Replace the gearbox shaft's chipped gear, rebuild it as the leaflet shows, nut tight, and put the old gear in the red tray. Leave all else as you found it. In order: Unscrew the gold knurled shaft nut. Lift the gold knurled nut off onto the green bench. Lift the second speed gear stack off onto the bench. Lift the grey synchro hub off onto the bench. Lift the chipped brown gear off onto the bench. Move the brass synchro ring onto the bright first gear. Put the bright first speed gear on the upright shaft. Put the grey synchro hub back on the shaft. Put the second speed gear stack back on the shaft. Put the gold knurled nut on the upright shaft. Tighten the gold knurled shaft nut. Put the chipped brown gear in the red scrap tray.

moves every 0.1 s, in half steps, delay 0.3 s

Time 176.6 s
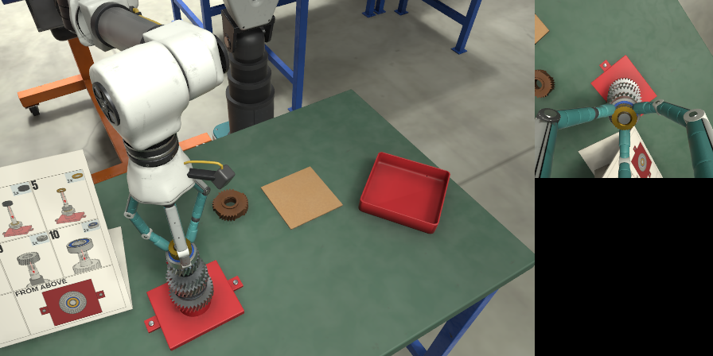C548 R465644346500600500434500425028t500481699i518509699m483511699e427587430

R501496504498544501500i470491489m521478490
Ri470492489m520477490
hold
Ri468494489m518476490
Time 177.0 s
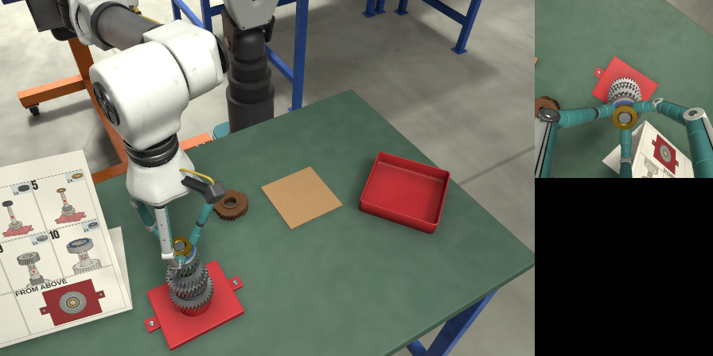C548 R465644346500600500413500450027t500481699i520507699m485513699e427587430

hold
Ri468495489m518475490
R500496503500504500500
R500496503500518500500i467495488m517474489
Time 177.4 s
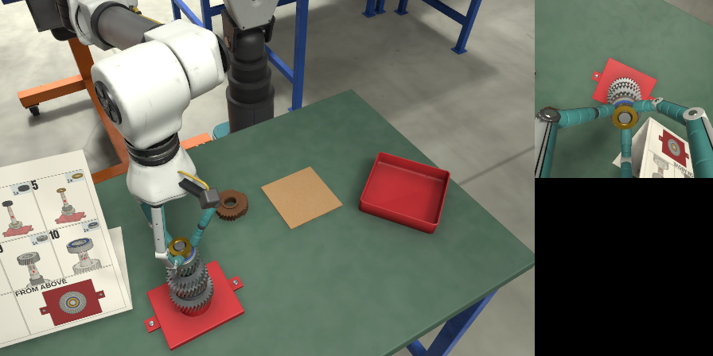C548 R465644346500600500409500459027t500481699i520507699m485513699e426587430

R501496504500532500500
R501496504500544500500e512498499
R501496504500550500500t501521493i467496488m518474489
R501496504500554500500t501521493m517472489
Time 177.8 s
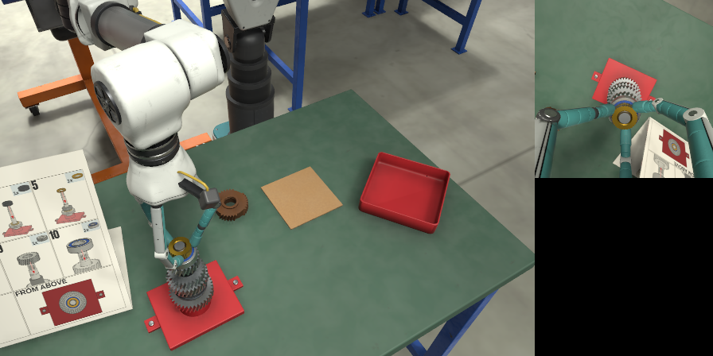C548 R465644346500600500408500461027t500481699i519508699m484512699e427587430

R500496503500552500500t501516495i477493492m516484493
R499496506500544500500t500505498i491500498m504492498
R500496507500530500500t500499500i501503501m499498500
R499496506500518500500t500498500i501505501m497497500
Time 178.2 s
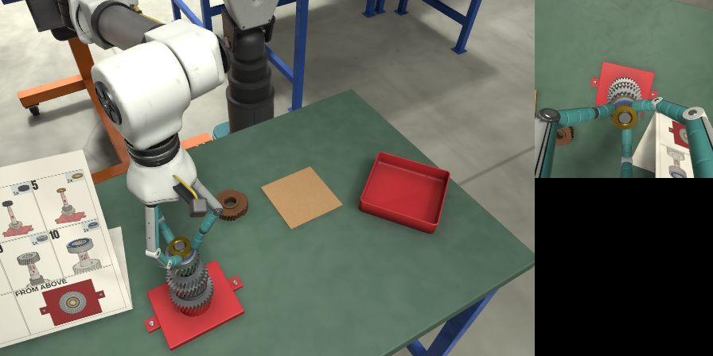C548 R465644346500600500401500483027t500481699i520506699m485514699e427587430

Rt500498500i501505500m496497500
Rt500499500i501503500m497498500
Rt500495500i504504500m494501500
Rt500493500i504505500m493502500
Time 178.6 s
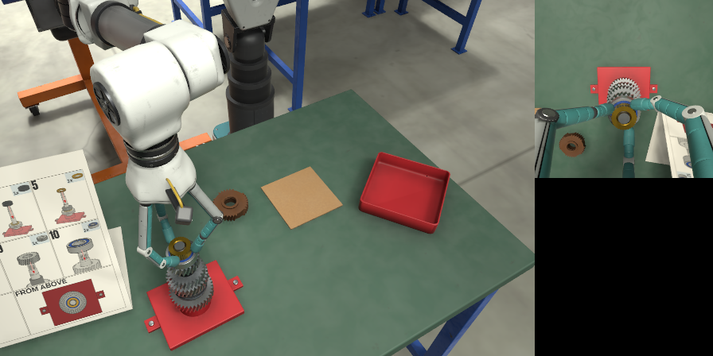C548 R465644346500600500400500502031t500478699i522506699m485516699e427587430

Ri503505500m494501500
Rm496500500
R501494504i500502500
R501480504500496500500
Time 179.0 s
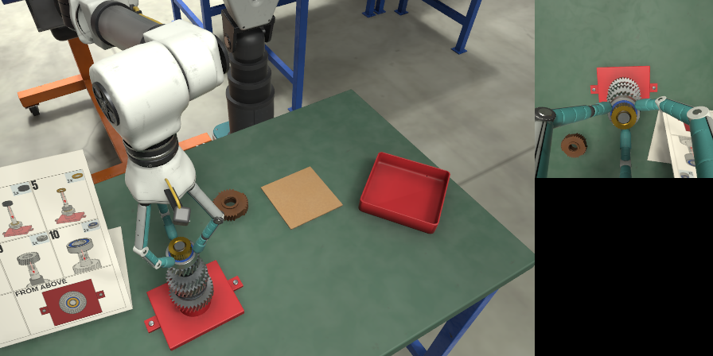C548 R465644346500600500400500504041t500473699i525511699m479515699e427587430

R502462509500488500500t500497500i502502500m497501500
R508442527499480498500t500491500i508505500m492504500
R515432552497470500500t500486500i512507500m488507500
R520444585498464501500t500484500i515509500m485508500
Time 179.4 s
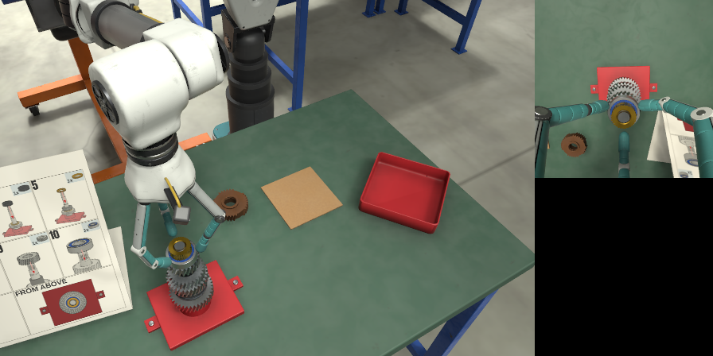C548 R465643346500600500400500503046t500470699i526514699m475515699e427586430

R525464612500460500500m489506500e415484530
R530482628500458500500
R532492637502458499500
R533496641503456500500
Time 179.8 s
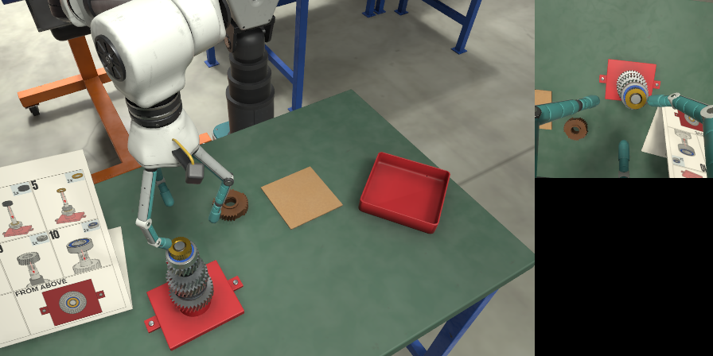C548 R467634354500600499401500487079t500454699i539522700m461523699e422583432

R533500641503456500500
R532514637503456500500
R531530632503456500500
R526558616502456499500e455526517
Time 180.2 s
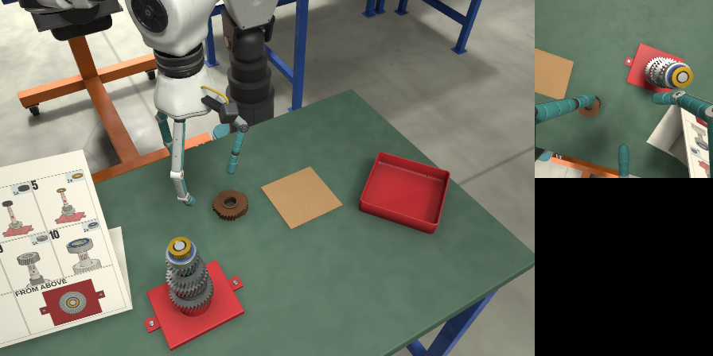C548 R472633374500600499406499465086t500451699i543525699m457524699e408582437

R523584596502456499500e460534513
R518608572502458499500e466540508
R513622550503458500500
R507630532503456500500
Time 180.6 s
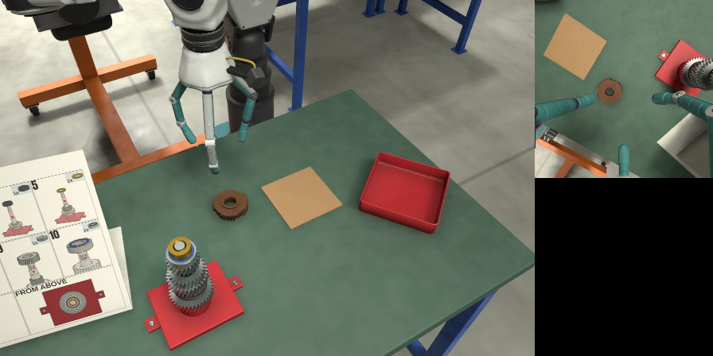C548 R476639394500600499417499444086t500451699i543525699m457524699e400585440

R503634518502456499500
R502628509502458499500
R501616504499464498500
R501592504500470500500
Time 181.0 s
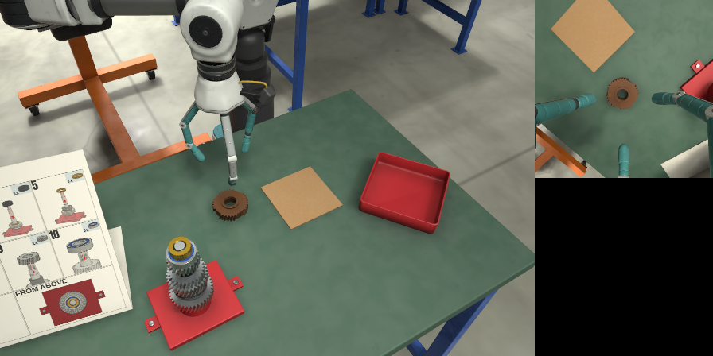C548 R478658401499600500433499426086t500451699i543525699m457524699e395591441

R501568504499478498500e499524498
R501540504e500510500
hold
hold
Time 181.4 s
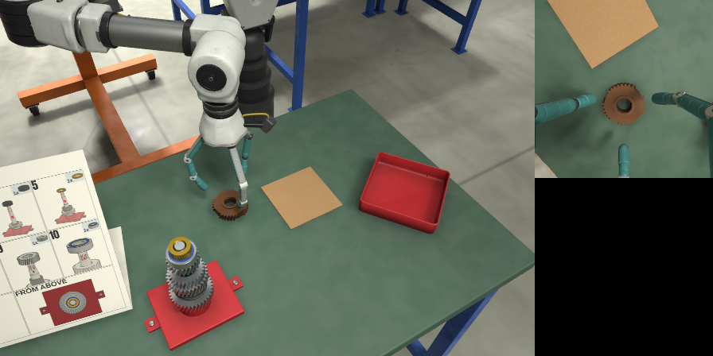C548 R478676402500600500449500414086t500451699i543525699m457524699e394599440

R501500502500498500500
R501498502
hold
hold
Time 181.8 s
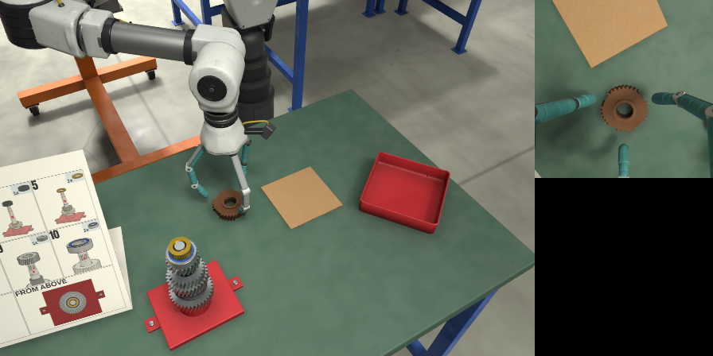C548 R478680402500600500452500412086t500451699i543525699m457524699e394600440

hold
hold
R501496502
R500496500
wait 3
R501514502
R501530502
R501542504
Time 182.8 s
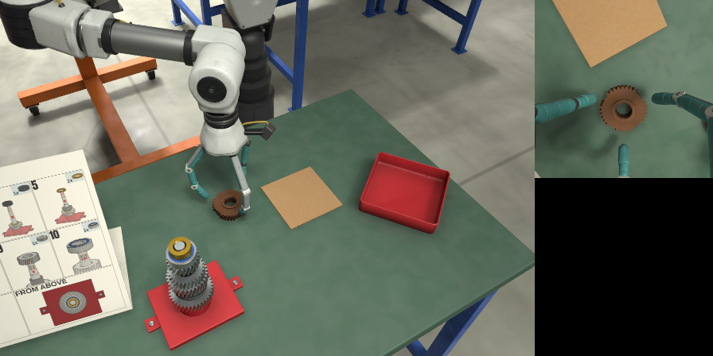C548 R478680401500600500453500412086t500451699i543525699m457524699e394600440

R501540504t500503500i497499500m503499500
R501530504i496498500m504498500
R501518502t500509499i489494499m511494499
Rt500501500i499499500m501499500
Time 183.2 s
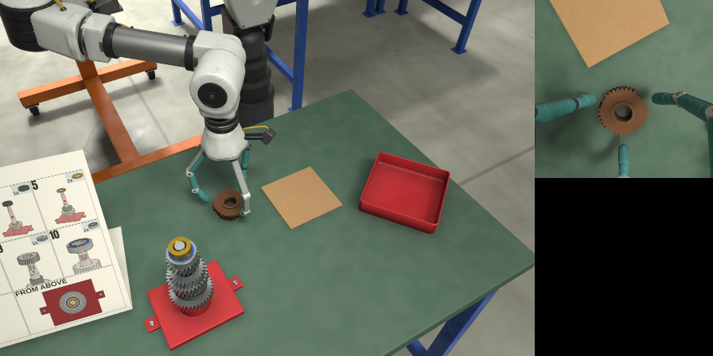C548 R478683401500600500453500412086t500451699i543525699m457524699e395601440

Rt500500501i501500500m499500500
Rt500498501
Rt500507499i491495499m508495499
Rt500514498i483490498m517490498
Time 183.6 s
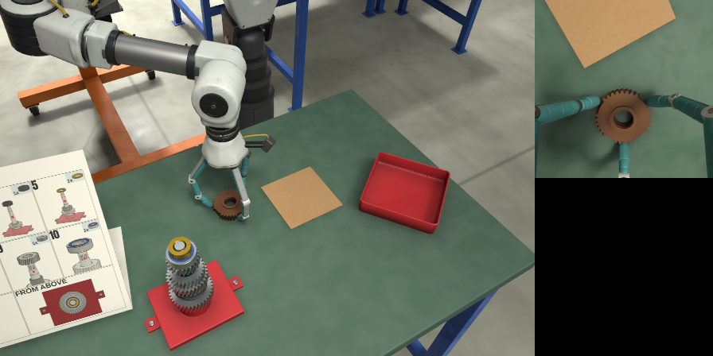C548 R478688401500600500453500412074t500457699i537521699m462522699e395603440

Rt500519496i477487495m523487495
Rt500517497
R500490503m522487495
R500476503m522486496
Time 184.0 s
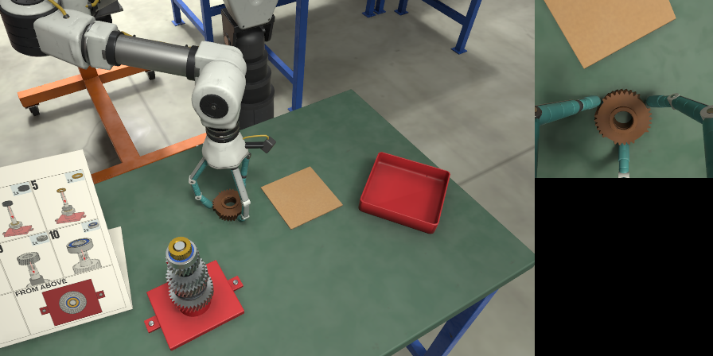C548 R478688401500600500453500412072t500458699i535520699m462522699e395603440

R500464503
R502456503
R501462504
R500472503
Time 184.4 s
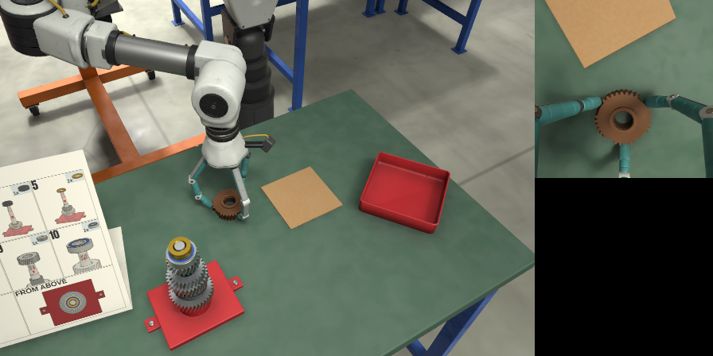C548 R478687401500600500453500412070t500459699i535520699m463522699e395603440

hold
R501488502
Ri479490496m522485495
hold
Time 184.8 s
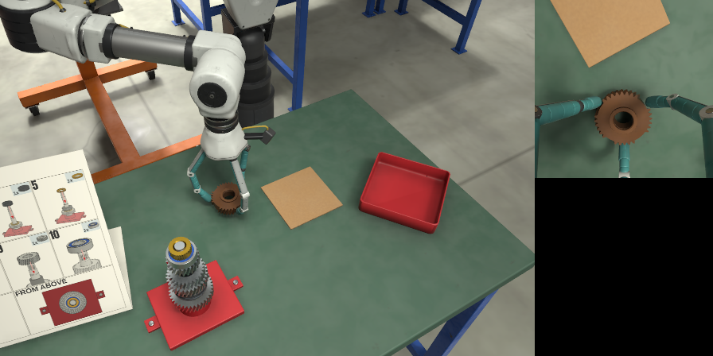C548 R478682402500600500453500412070t500459699i535520699m463522699e394602440

hold
R501476504
R505458504
R521436504
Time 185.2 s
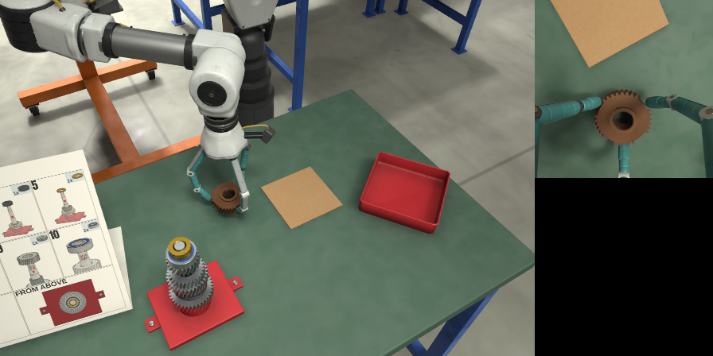C548 R478682401500600500453500412070t500459699i534520699m462521699e394601440

R543426507e535466483
R580438509
R610456511
R629476514
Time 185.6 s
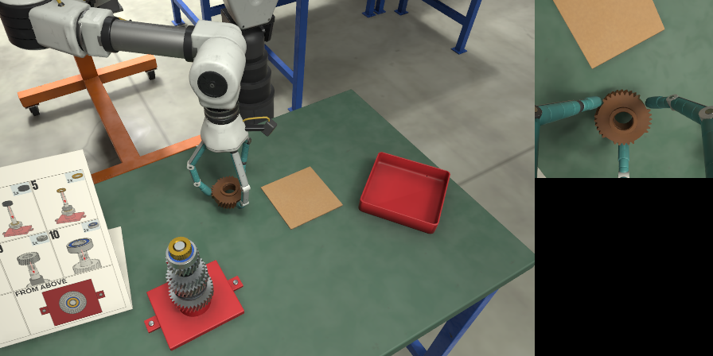C548 R479676402500600500453500412070t500459699i534520699m462521699e395600440

R638488515
R641492515e621486460
R642496514e623488466
R642494514e629492471
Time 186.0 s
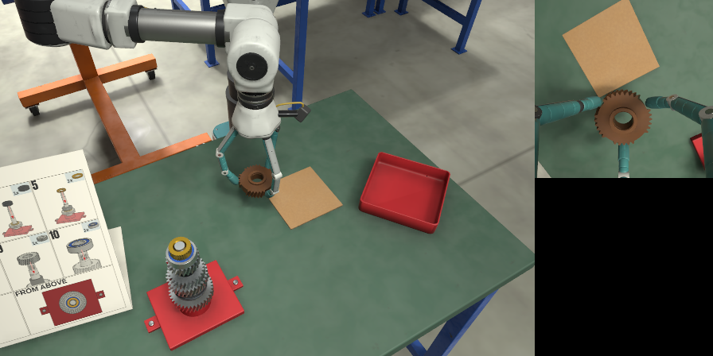C548 R495670403500600500453500412070t500459699i534520699m462521699e406595434

R642494514e630494478
R642494514e632500484
R641494515e632500492
R641496515e633502499
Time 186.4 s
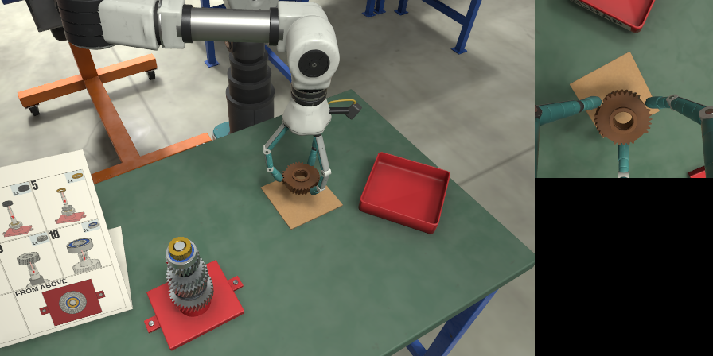C548 R517670405500600500453500412070t500459699i534520699m462521699e426593429

R641496515e636504506
R642494514e638504515
R639494514
R632496514
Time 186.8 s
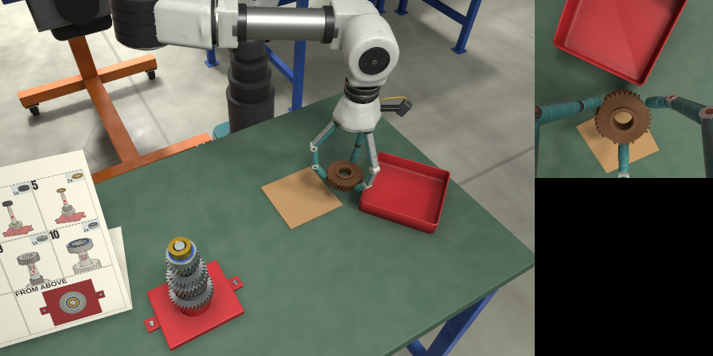C548 R539670406499600501453500412070t500459699i534520699m462521699e447592427

R618502513
R591508510
R563514507
R535510506t499515498i480488495
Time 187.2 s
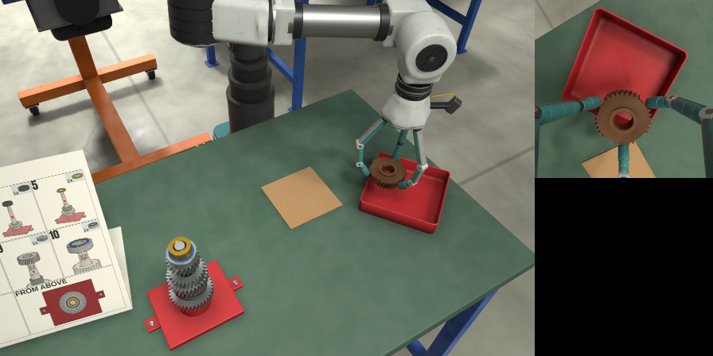C548 R561670408500600501453500412070t500459699i534520699m462521699e469593430

hold
hold
hold
hold
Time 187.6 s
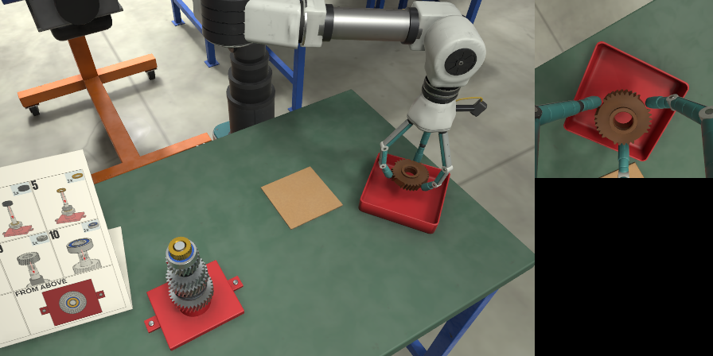C548 R571673409500600500453500412070t500459699i534520699m462521699e482596434

hold
R500508503
R500522503
R500542503e507522500
R500552503e509530498
R501552504e507528500
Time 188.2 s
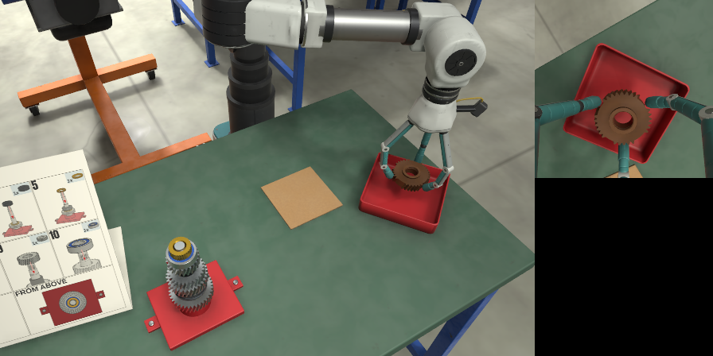C548 R572673409500600500453500412070t500459699i534520699m463521699e482596434

R501546504e507528500
R501536504e506520501
R500526503
R500516503
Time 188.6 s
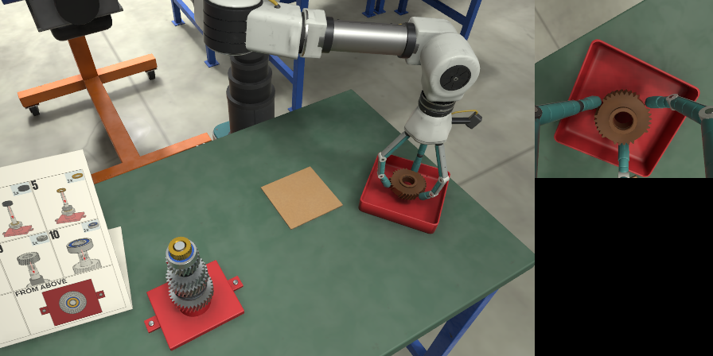C548 R571681409500600500453500412070t500458699i534520699m462521699e482600434

hold
hold
Rt499515498i481490496
hold
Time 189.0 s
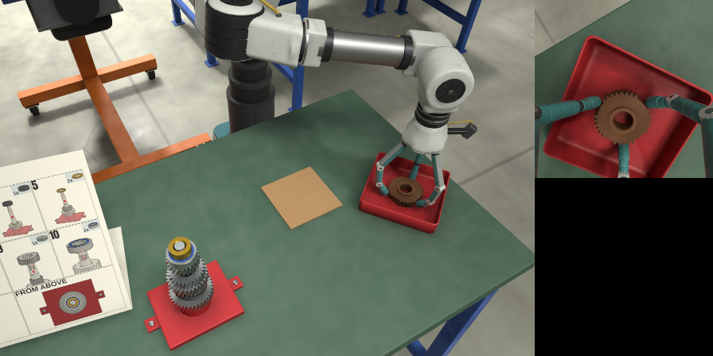C548 R572687409500600500453500412070t500458699i534520699m462521699e483603433

hold
R500500503t500508499i490495498m512493498
Rt500501500i499500500m500500501
R500498503t500499500i501500500m499500500
R500494503t500498500i501501500m499501500
R500482503t500498500i501501500m498501500
R501466504t500498500i502501500m498501500
R501442504t500495500i507504500m496502500
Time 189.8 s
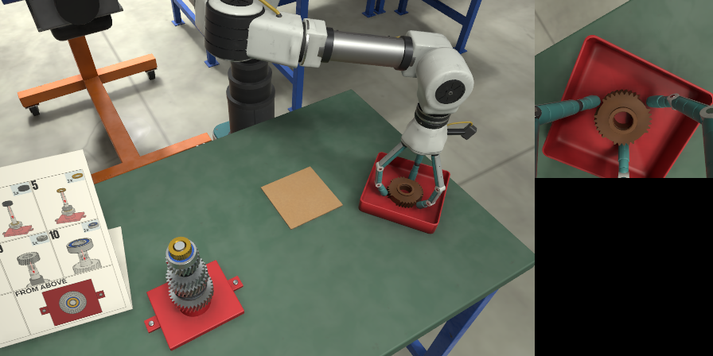C548 R572687409500600500453500412074t500457699i536520699m461522700e483603434

R501422504t500497500i504502500m499501500
R497402510t500493500i508504500m495503500
R492390516t500492500i508505500m493504500e491444505
R487394525
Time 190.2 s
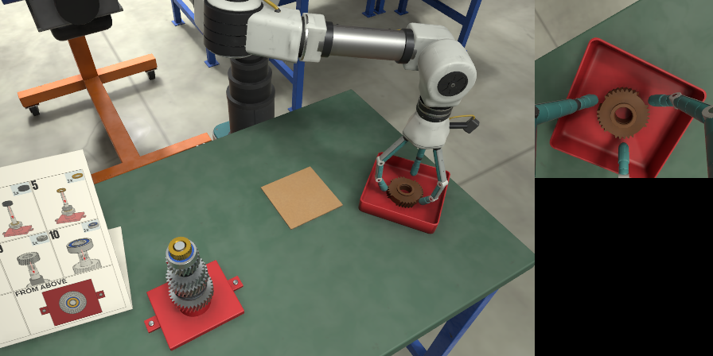C548 R571682409500600500453500412082t500453699i540523699m458524700e482601434

R485404529
R485424527
R489444521
R492466516
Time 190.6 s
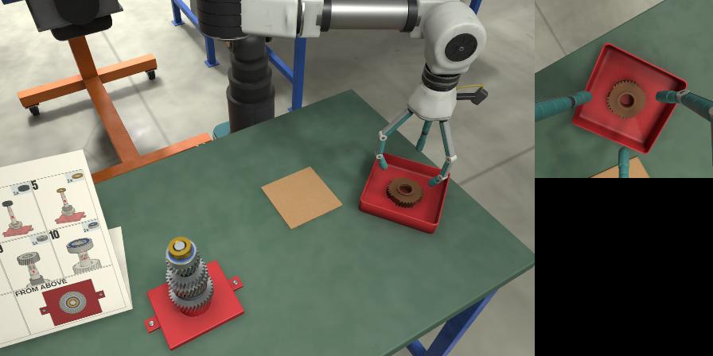C548 R570666411500600500453500412099t500444699i548528699m452528700e481593434

hold
hold
hold
hold
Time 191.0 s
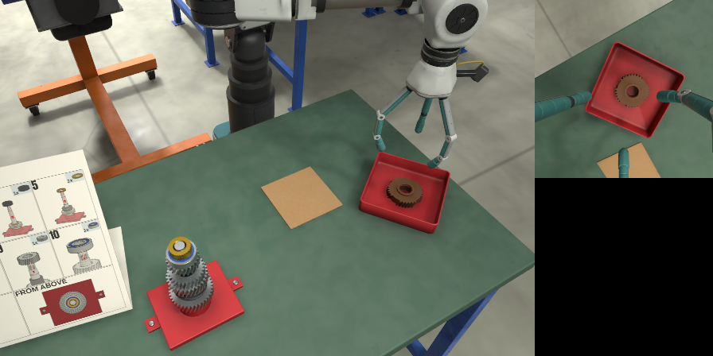C548 R568658414500600500453500412100t500444699i549528699m451528700e478588434

hold
hold
hold
hold
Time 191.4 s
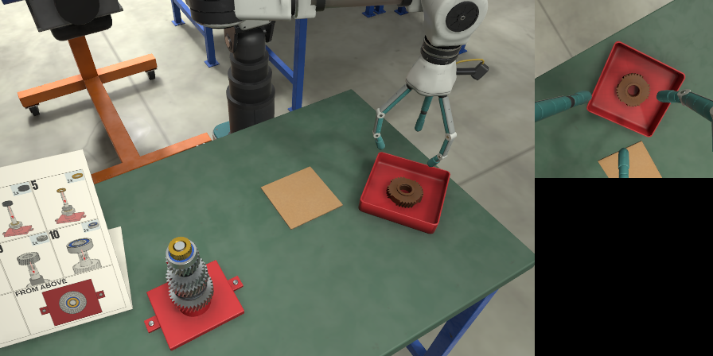C548 R568657415500600500453500412100t500444699i549528699m451528700e478587434

hold
hold
hold
hold
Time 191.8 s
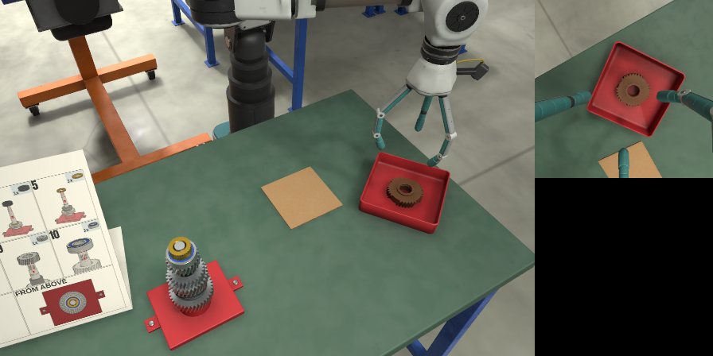C548 R568657415500600500453500412100t500444699i549528699m451528700e478587434

done
